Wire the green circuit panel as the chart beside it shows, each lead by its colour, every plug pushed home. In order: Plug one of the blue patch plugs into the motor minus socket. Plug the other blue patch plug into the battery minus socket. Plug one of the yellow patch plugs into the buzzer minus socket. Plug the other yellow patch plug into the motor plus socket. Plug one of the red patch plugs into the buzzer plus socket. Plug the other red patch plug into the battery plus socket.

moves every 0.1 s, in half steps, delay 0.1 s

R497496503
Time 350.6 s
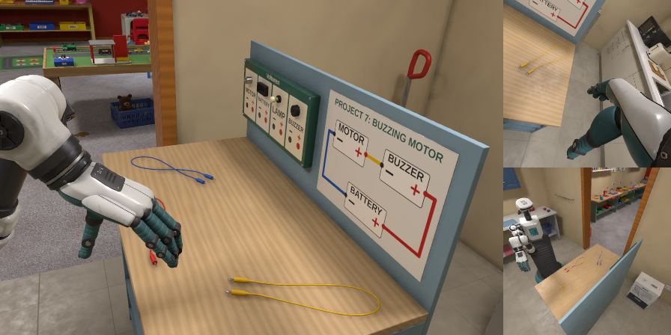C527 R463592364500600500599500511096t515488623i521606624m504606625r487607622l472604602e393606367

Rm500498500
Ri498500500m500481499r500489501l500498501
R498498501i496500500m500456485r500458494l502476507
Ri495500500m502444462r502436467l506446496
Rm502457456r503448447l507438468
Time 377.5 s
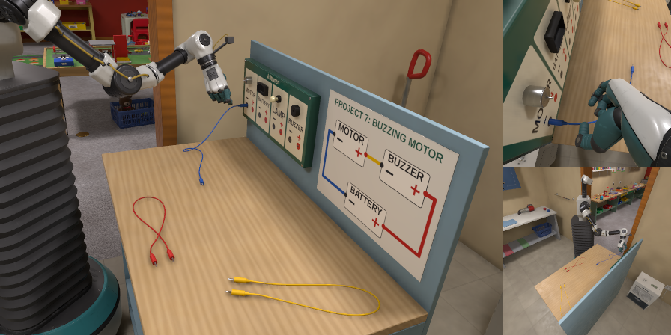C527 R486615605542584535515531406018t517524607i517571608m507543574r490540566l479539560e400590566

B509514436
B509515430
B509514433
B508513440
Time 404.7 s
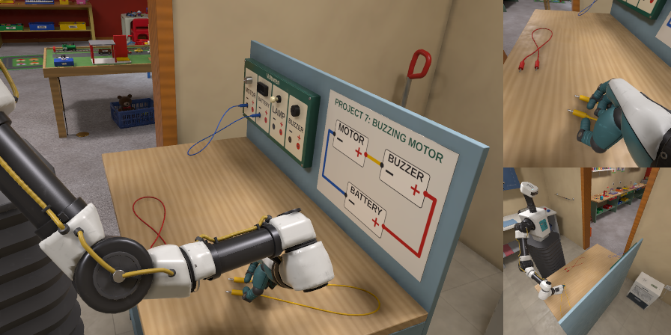C527 R502657415450587504508500600007t517531606i518564608m507544574r490540566l478539560e455598359

R494528502
R498520501
R498510501
hold
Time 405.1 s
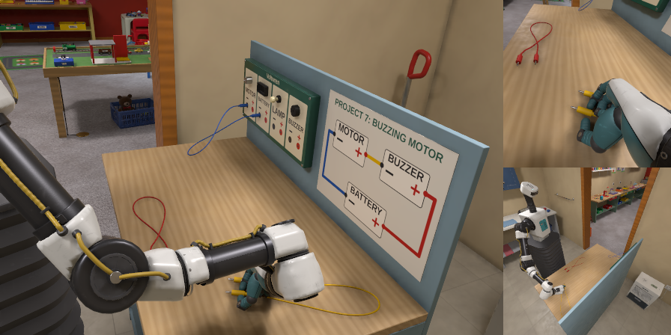C527 R501662416450587504508500600007t517531606i518564608m507544574r490540566l478539560e455598362

hold
Rt500505500i500495500
hold
hold
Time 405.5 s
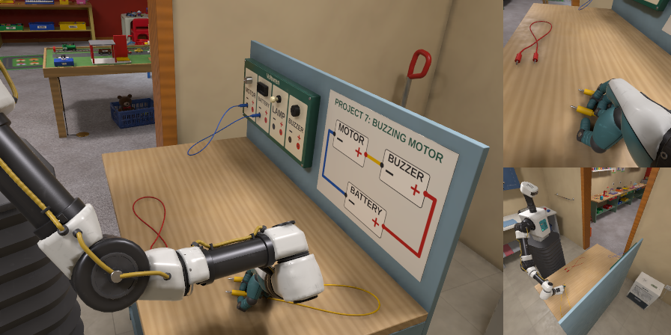C527 R502662416451587504508500600005t518533606i518562608m507544574r490540566l478539560e455598362

Ri501495500
Rt500498500i500499500
Rt500502498i501496498m500500498r500500498l501501498
Rt500507497i501492496m500500497r500500497
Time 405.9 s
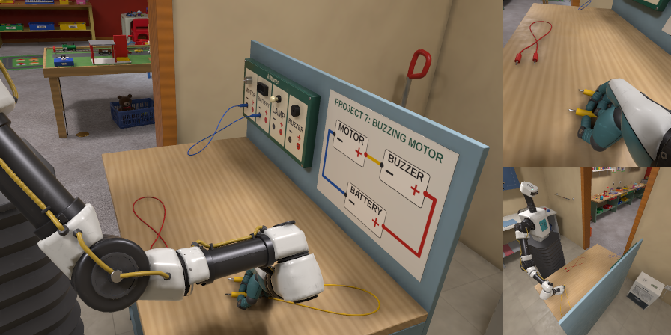C527 R502662416451587504508500600002t518534606i518558608m507544574r490540566l478539560e455598362

Rm500500497l501500497
Rt500504499i500496499m500500497r500500497l501500497
Rt501505498i501495498m500500497r500500497
Rt500506497i501494497m500500497r500500497l500500498
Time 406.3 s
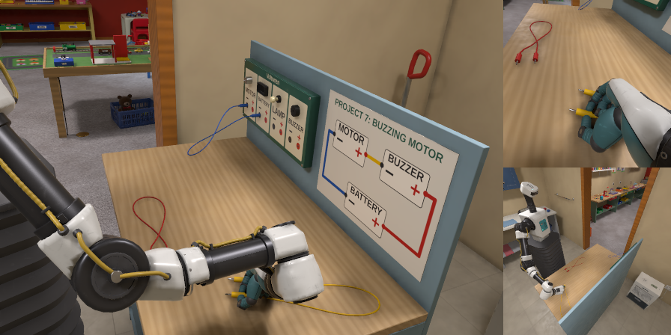C527 R501663416451587504508500600000t518535606i519557607m507544570r490540563l479539556e455598362

Rt501507497i502493497m500500497r500500497l500500498
Rt501508496i502492496m500500497l500500498
Rt501509496m500500497r500501497l500501498
R498490501i501491496m500500497l500501498
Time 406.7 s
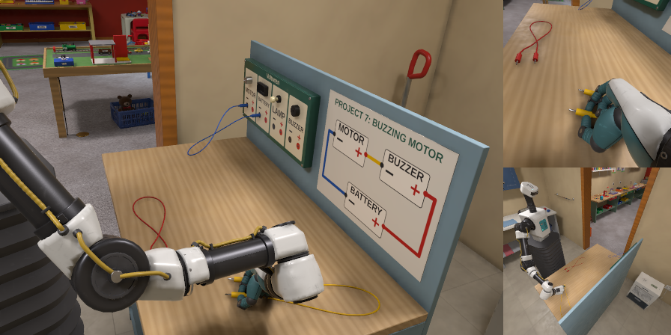C527 R501663416451587504508500600000t518535606i520557607m507544567r490540559l479540554e455598362

R498476501t500508496i500492496m500500497r500501498l500501498
R498454501t500507497i500493497m500501498r500501498
R500432500t500504498i500496498m500501498l500501499
R497424499m500501499r499501499
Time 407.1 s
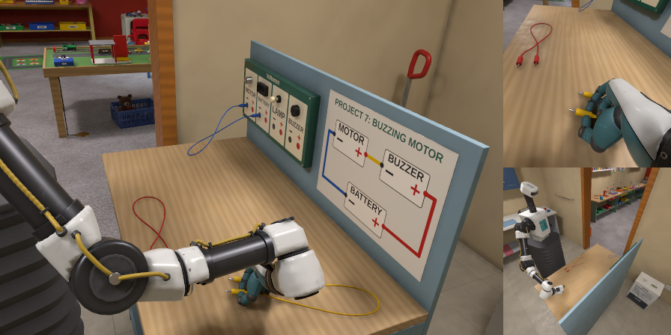C527 R502658416451587504508500600000t518535606i519556608m507544563r490541557l478541552e455598358

R495426498r499501500
R493444498
R496468499498500501500m500500501
R496488501
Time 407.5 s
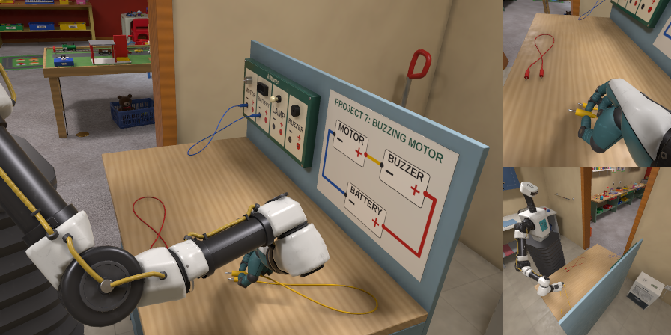C527 R501646415451587504508500600001t518535606i519557608m507545563r490542557l478541551e455595352

hold
hold
hold
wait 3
B502503503
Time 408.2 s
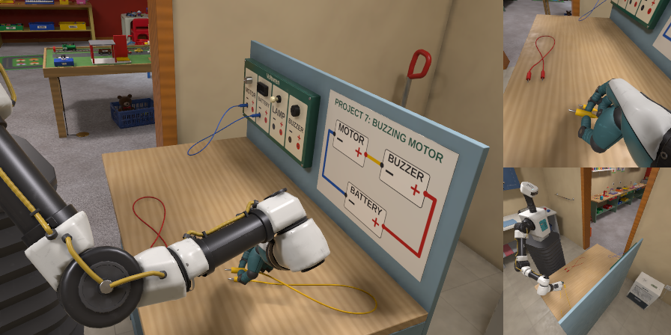C527 R501645415451587503508501600001t518535606i519557608m507545564r490542557l478541551e456595352

B506514512
R498498505 B512528525
B518541537
B522549545
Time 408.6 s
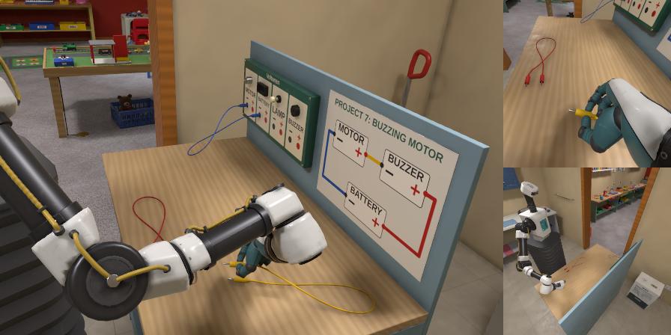C527 R498645428450587502504500600001t518535606i519557608m507545564r490542557l478541551e455596367

B523554548
B522552546
B518544539
B513531528
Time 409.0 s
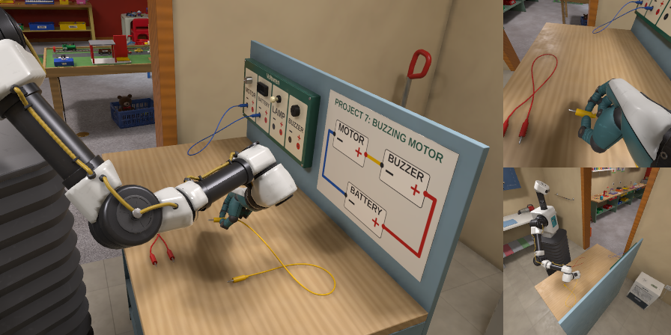C527 R484645469451587494490502599001t518535606i519557608m507545564r490542557l478541551e451595400

B507516516
B505508509
B509512514
B518525526
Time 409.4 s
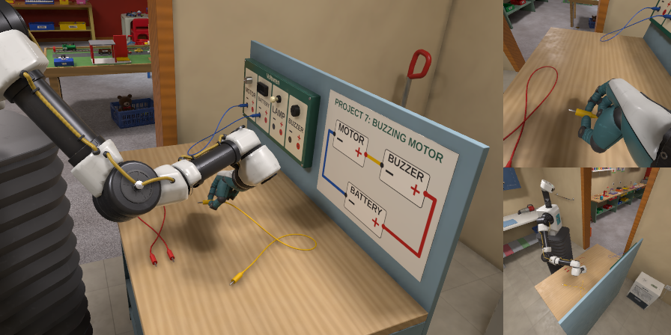C527 R479645480451587492485501599001t518535606i519557608m507545564r490542557l478541551e450595410

B527537539
B533545547
B534548550
B532546547
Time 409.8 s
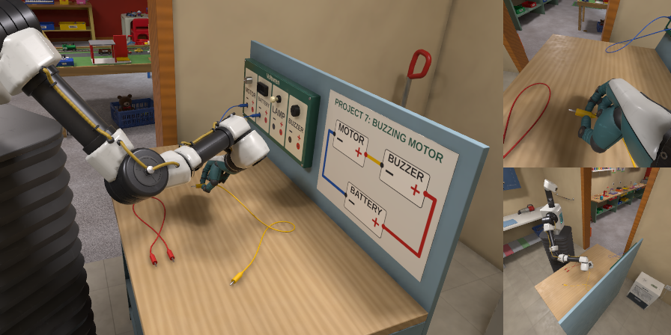C527 R467645513452587486474501597001t518535606i519557608m507545564r490542557l478541551e444596442

B526537539
B519526528
B509512514
hold
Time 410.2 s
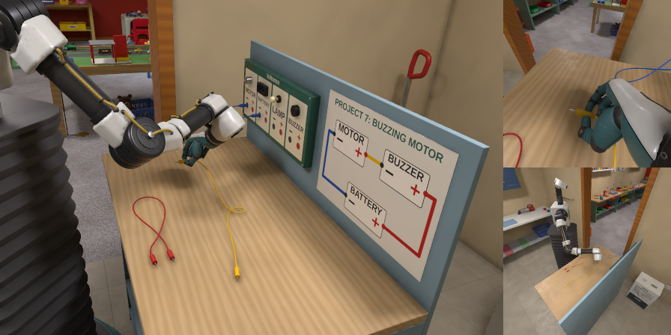C527 R452645540454587481464502593001t518535606i519557608m507545564r490542557l478541551e440595462

hold
hold
hold
hold
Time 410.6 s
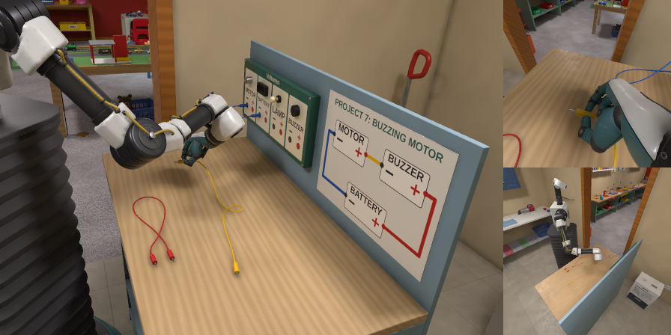C527 R454646538454587482464501593001t518535606i519557608m507545564r490542557l478541551e440595462

hold
hold
hold
hold
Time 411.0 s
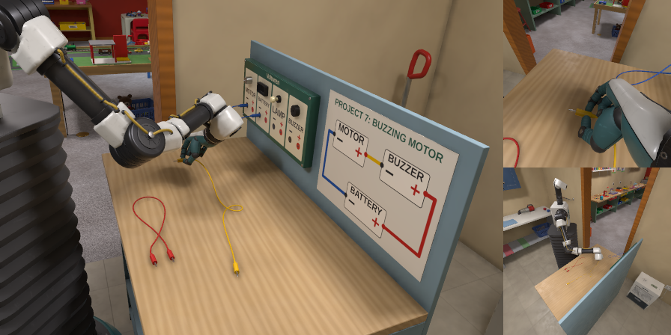C527 R453645540454587481464501593001t518535606i519557608m507545564r490542557l478541551e439595463

hold
hold
R514488497485516501500
R534482495468532500500
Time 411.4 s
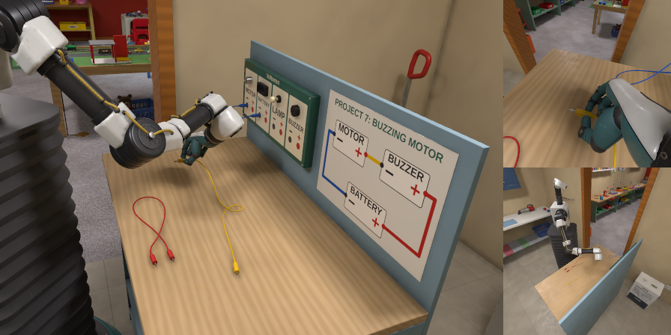C527 R453645539454587481464501593001t518535606i519557608m507545564r490542557l478541551e440595462

R550474491456548500500
R554474490451556500500
R553474488451562498500
R551474489453566497500
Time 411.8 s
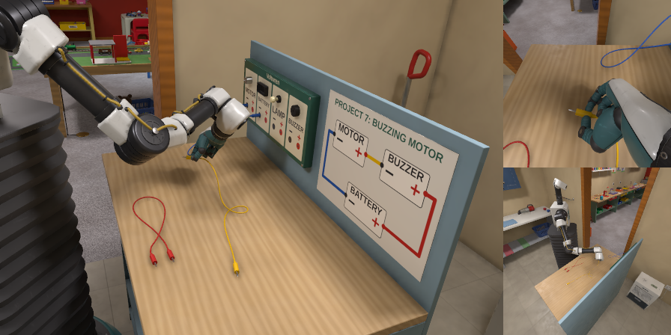C527 R462641537446580473495529596001t518535606i519557608m507545564r490542557l478541551e443592464

R547474488456568496500
R545474489460570495500
R542476488462572494500
R540476486466574493500
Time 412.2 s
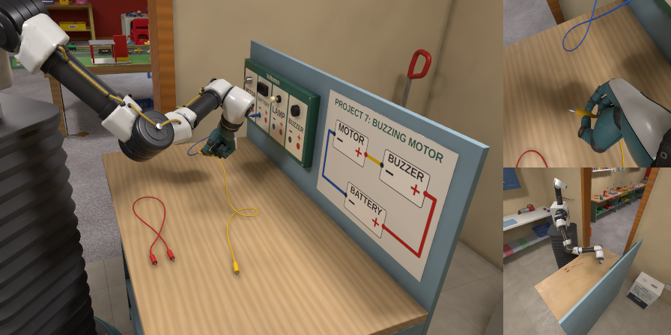C527 R472637536437575478536553577001t518535606i519557608m507545564r490542557l478541551e445590463

R540476486468574492500t500506497i500495497r500501499
R540476486471576489500t500507497i501494497m500500499
R538476487475576488500i501493496
R537476485478578486500t501508496i502492496
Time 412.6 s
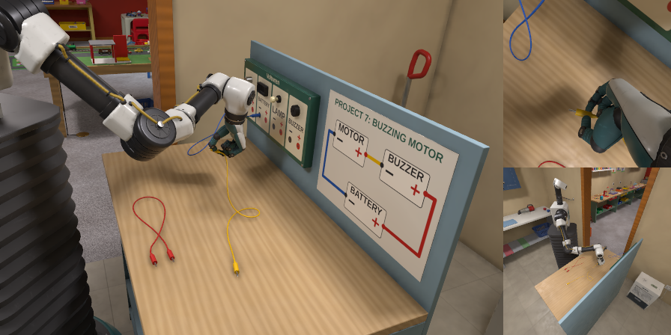C527 R480633534435576495569562538001t517535606i519556608m507545563r490543556l478542551e446589460

R535474486482578485500t501509495i502491495
R535474486483578482500t501508496i501492496
R533476486487578481500t501509495i501492495
R533476486491578480500t501508496i501493496
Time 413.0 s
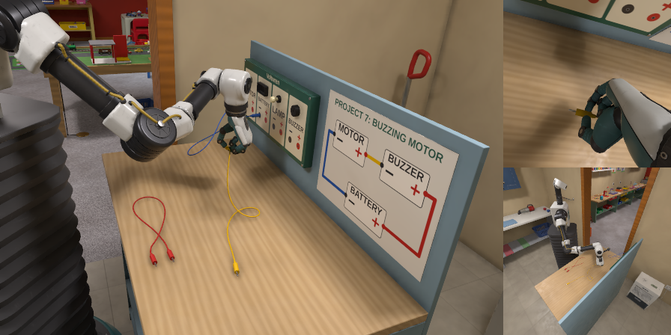C527 R487629532446583517583556491001t517535606i519556607m507545563r490543556l478542551e446589459

R534478488494578477500
R535478490495576474500t501506497i501494497
R536480494499576473500t501507496
R537482498501576472500t501508496i502493496
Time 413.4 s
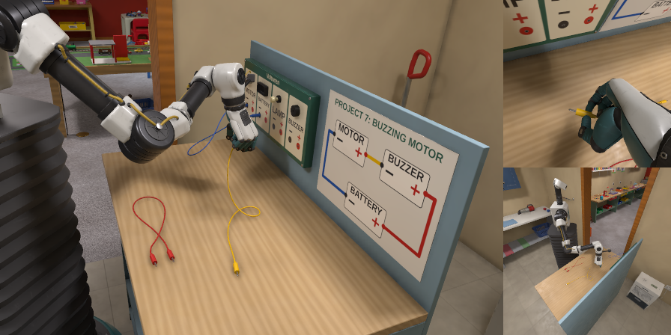C527 R496625531474590535574542448001t517535606i519556607m507545563r490543556l478542551e444591462

R539488503505574471500t501510495i502492495
R543494509506572468500t500509496i501493496
R548500515507564470500t501509495i501492495
R551504520507554472500
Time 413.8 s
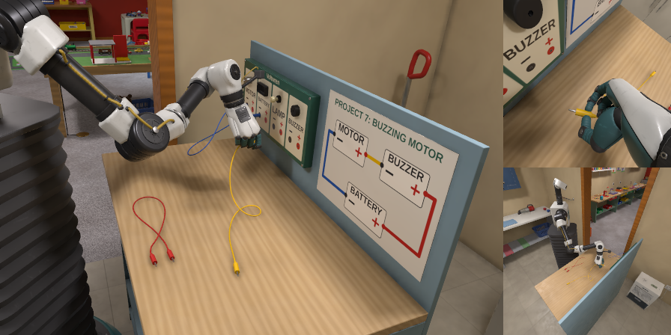C527 R505624532510590542548533419000t517535606i519556607m507545563r490543556l478542551e439595473

R550506523506538479500
R544506519504522488500i501492496
R527502512502508495500
Rt500508496i500493496
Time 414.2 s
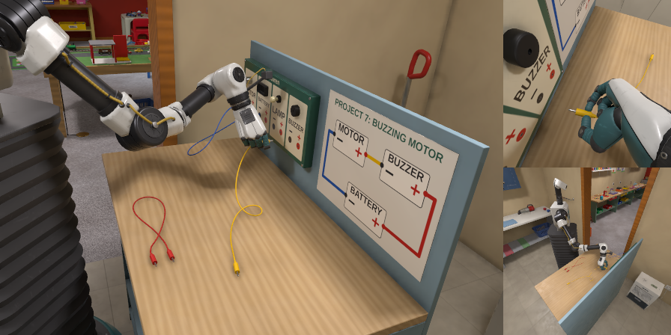C527 R516625536530586541532531411001t518535606i520556607m507545563r490543556l478542551e438593483

Rt500505498i500496498
Rt500504498
hold
Rm500500501
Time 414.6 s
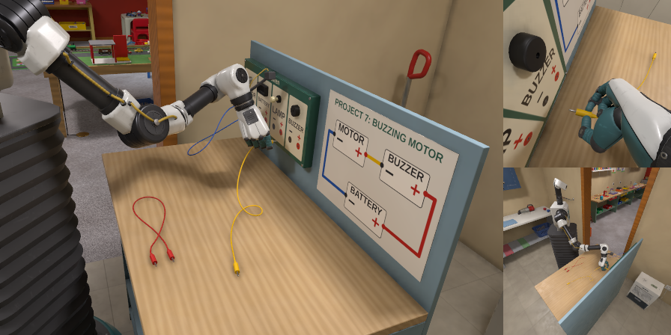C527 R516625536531586541532531411001t517535606i519556608m507545563r490543556l478542551e438593483

R500496500500502500500
R512496504498504501500
R525494511499506503500
R532494514499508503500
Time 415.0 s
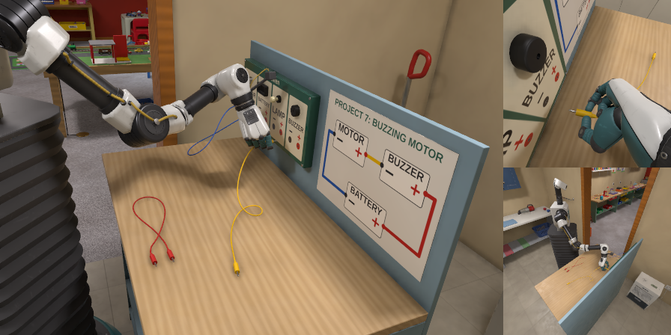C527 R518625536531586540531531410001t517535606i519556608m507545563r490543556l478542551e438591486

R532494514499508503500
R527496512
R522494509
R515496506
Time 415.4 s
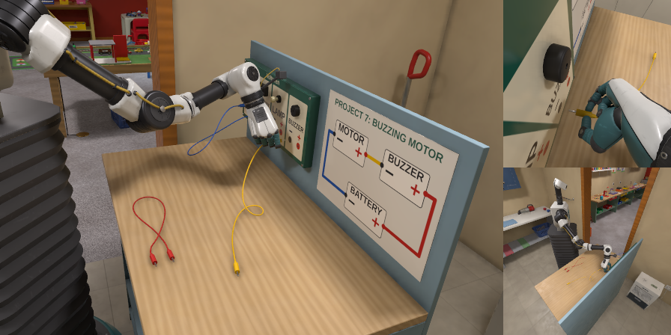C527 R524625539531587538527530409001t517535606i519556608m507545564r490543556l478542551e440585494

R511494502
R507496502
R508494504
R506496504
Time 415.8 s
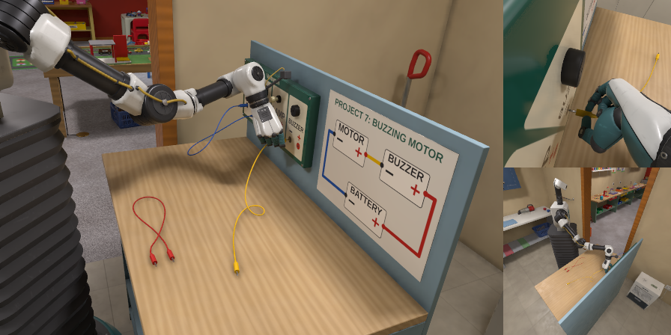C527 R527625540531587538527530409001t517535606i519556608m507545564r490543556l478542551e441583496

R505496502
R503494501
Rt501505498
Rt502506497i501495497
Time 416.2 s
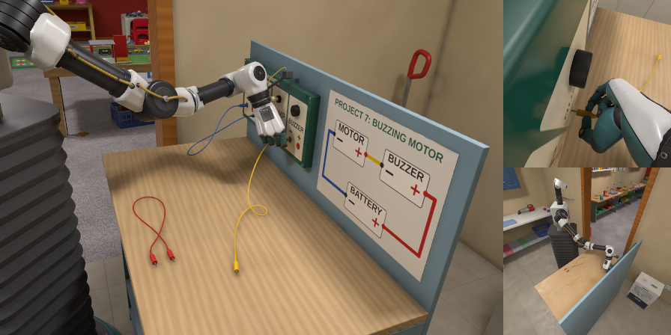C527 R528625541531587538527530409001t517535606i519557608m507545564r490543556l478542551e441582497

Rt502507497i501494497m500500499
Rt502508496i501493496
R500496500501500497500t502514493i502488493m500500501r500500501
R500496500502502495500t504521487i504481488m500500501
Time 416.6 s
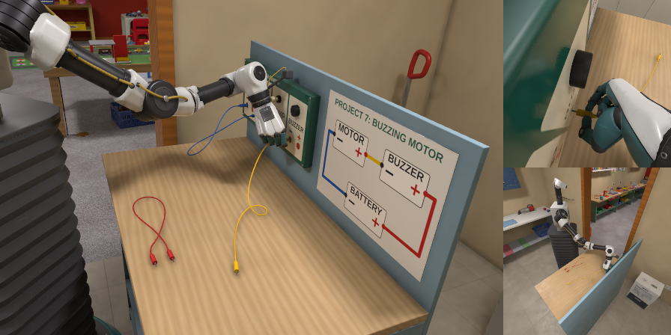C527 R528625541531587538527530409001t517535606i519556607m507545563r490543556l478542551e441582497

R501496497502502493500t504522485i504480486
R501496497502502493500t504523485i504479485m500500499r500500499
R504494499502502493500
R506494500
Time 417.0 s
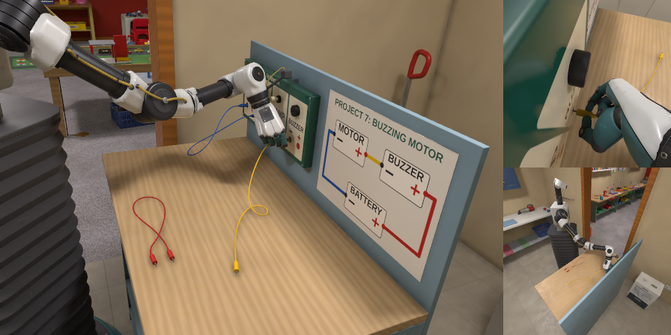C527 R529625541535585539527531409000t517536606i519556608m507545563r490543557l478542551e441583496

R509494501501502497500
R511494502
R514492504500502500500
R516492505
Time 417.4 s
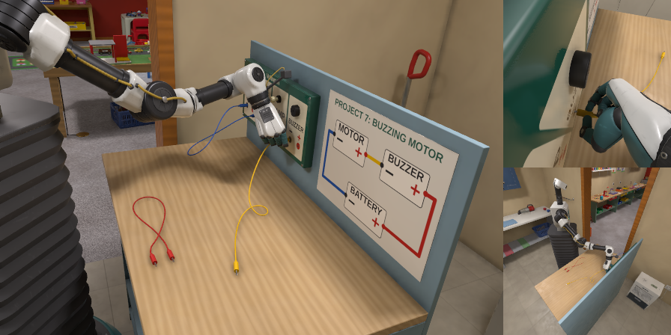C527 R530625542536585539527531409000t516536606i519556608m507545563r490543556l478541551e441581498

R516494505500502500500
R514492504
R516492505501504497500
R516492505501508497500
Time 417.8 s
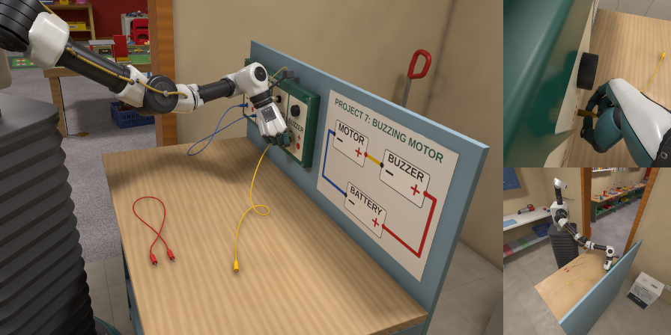C527 R531625542536585538525531408000t514536606i519557608m507545563r490543556l478541551e442579501

R515492506499510498500
hold
hold
hold
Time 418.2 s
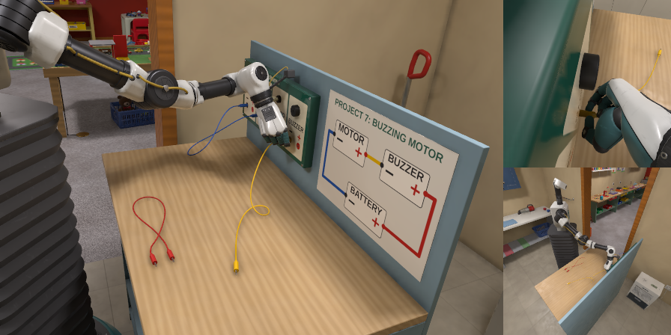C527 R532625542538585536521530407000t512537605i519557608m507545563r490543556l478541551e442576503

R509494501t506517491i504483489
R504494499t502506497i501493497
R502494499t500499500i500501500
R499496498t500496501i500503500
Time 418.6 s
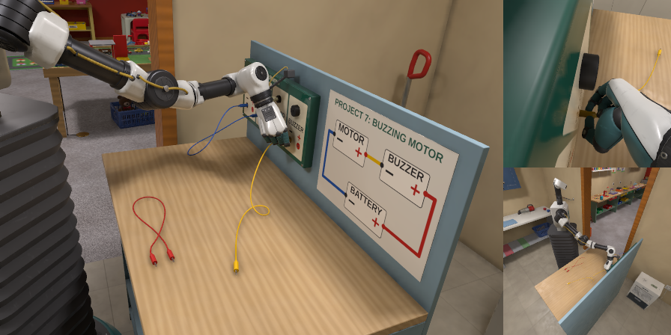C527 R532625542539585537521530407000t512536605i518557608m507545563r490543556l478541551e442578502

R496496501t501495501i500506500
R491496499t503491502i499509500m500499505r500499502l500499501
R481486494t505492501i499506499m500499506r500498506l501498505
R470476487499500503500t504498500m500500506r500499504l500499504
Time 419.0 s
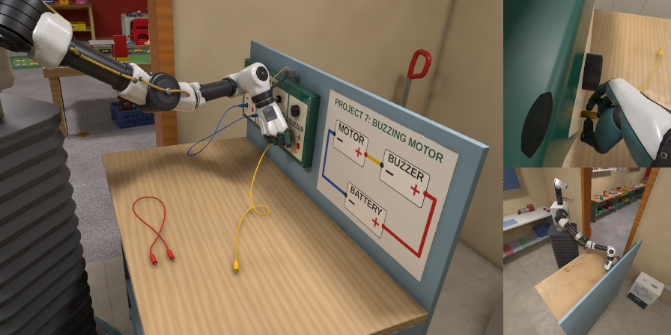C527 R532625543538585536521530407010t513529607i518564608m507544565r490542557l478541552e441579501

R456466477494492508500t503501500m500500506r500499503l500499503
R445462468491480516500i500499500m500500505r500500502l500500502
R440468453486462528500t501501500
R439478440483446537500m499500502r500500502
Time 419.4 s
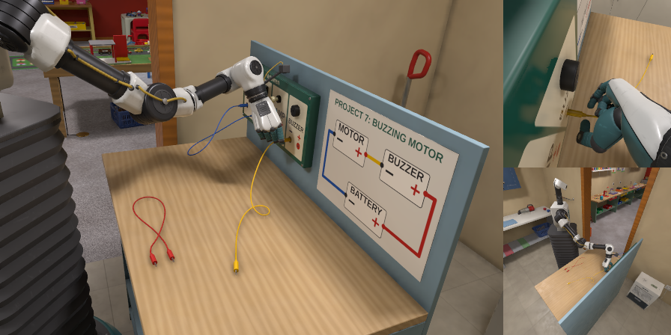C527 R523620538530588536526528408011t517528607i517565607m507544573r490541562l478540556e441586491

R448492433481436544500r500500502l501500502
R456504435484430546500r500500502
R465512440486428547500r500500502
R468516443490428544500l500500502
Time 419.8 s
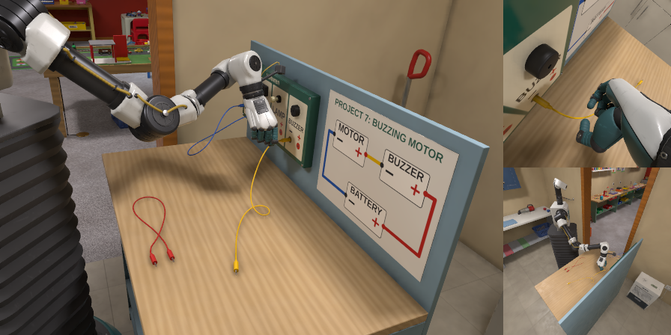C527 R513620526490595529555530422010t517529606i518565608m506544574r490541564l479539558e447586475

R471516446493428542500r500499501
R473518446497428541500r500499501
R474518450501426540500
R472520450502426537500
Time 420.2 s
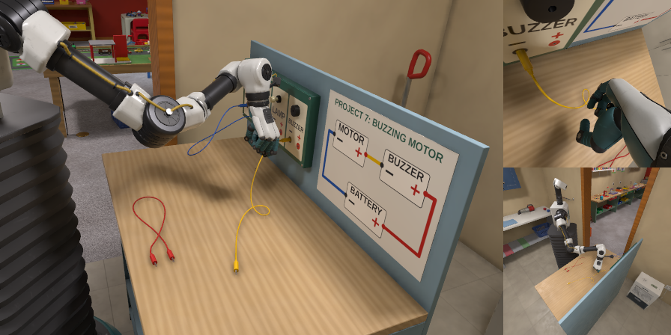C527 R506623515454588512575545452010t517529606i518565608m506544574r490540566l479539560e452582463

R473520452506424536500
R472520455510424535500
R472520455512424534500
R470518455514426533500
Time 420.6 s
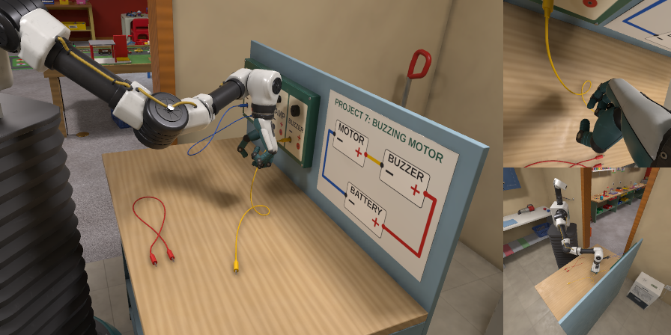C527 R501627505435575487576565493010t517529606i518565608m506544574r490540566l479539560e454578456

R470518455517424532500
R470518455521426531500
R468518456523426530500
R467518454526426531500
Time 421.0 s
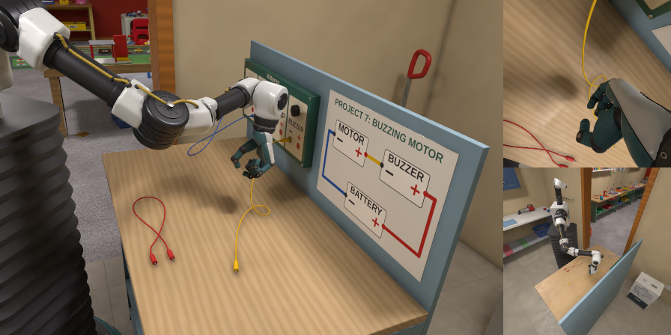C527 R496631496433563461554577534010t517529606i518565608m506544574r490540566l479539560e455576451

R465518455527426531500
R465516453531428528500
R465514453532428527500
R464514451535428528500
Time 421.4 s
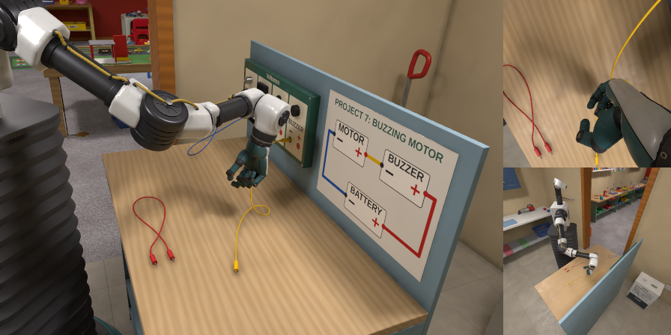C527 R490635486445560442514575565010t517529606i518565608m506544574r490540566l479539560e456574444

R464516449538432529500
R463516447541432528500
R464516445543434527500
R463516443545436527500
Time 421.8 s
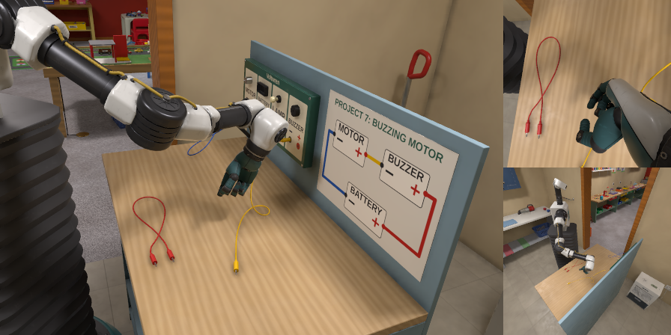C527 R484639476461567436468555577010t517529606i518565608m506544574r490540566l479539560e456569438

R462518439548438528500
R462518439547442526500
R465518442544448525500
R467520448539456522500
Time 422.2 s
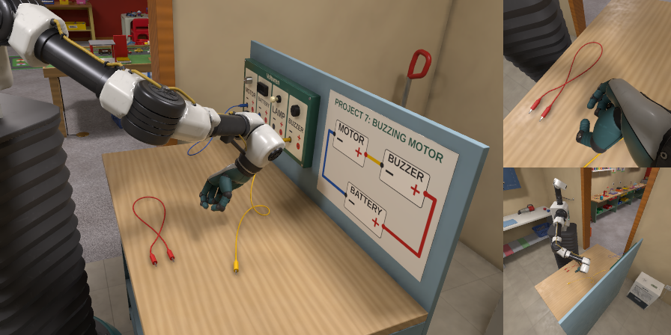C527 R478644465472579445431523568010t517529606i518565608m506544574r490540566l479539560e456564431

R475524458534466518500
R479528469526474514500
R488518485516484509500
R494506496
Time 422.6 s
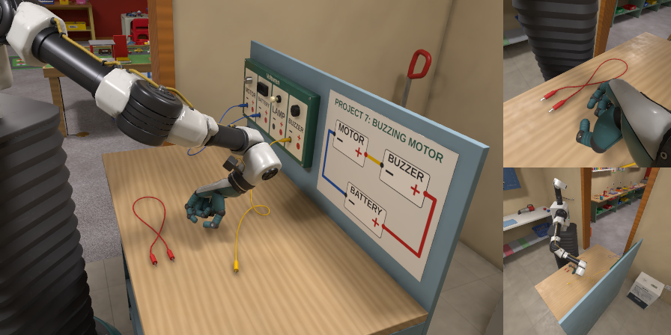C527 R474649457473586456416501554010t517529606i518565608m506544574r490540566l479539560e454567430

R498498501502498499500
hold
hold
hold
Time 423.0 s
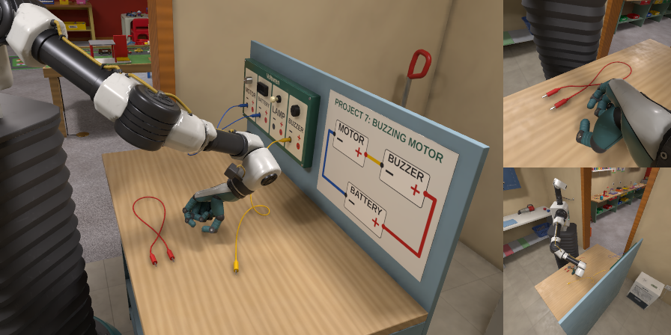C527 R474650457473587458415499553010t517529606i518565608m506544574r490540566l479539560e454567430

hold
hold
R499494503
hold
R499494503
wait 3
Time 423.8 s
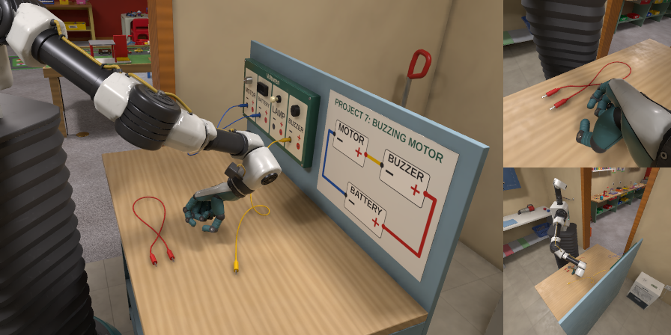C527 R474650457473587458415500553010t517529606i518565608m506544574r490540566l479539560e454567430

B499500501
B496498504
B492495508
B487493513
B482491517
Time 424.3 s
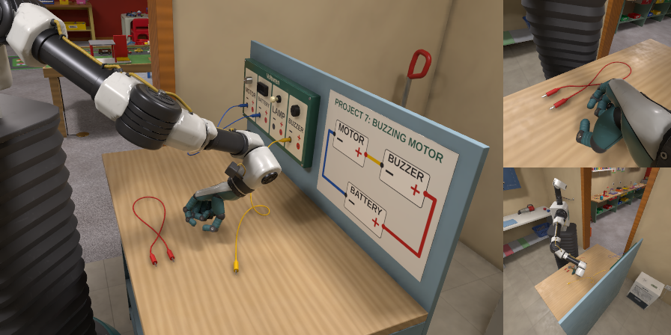C527 R475650457474586457414500551010t517529606i518565608m506544574r490540566l479539560e456567429

B478488522
B475485526
B471484529
B468482532
